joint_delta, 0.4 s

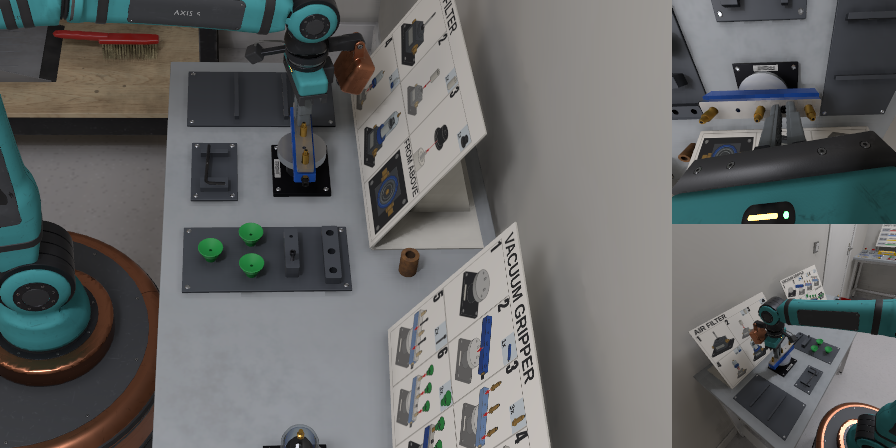R joints -5 -10 111 0 80 -4, 544 41 105, 0 1 -100, -15 99 1, 8. Camera 343 -1339 1370, 13 66 -74, 99 -12 7

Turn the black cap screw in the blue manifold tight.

R500500500500500507515
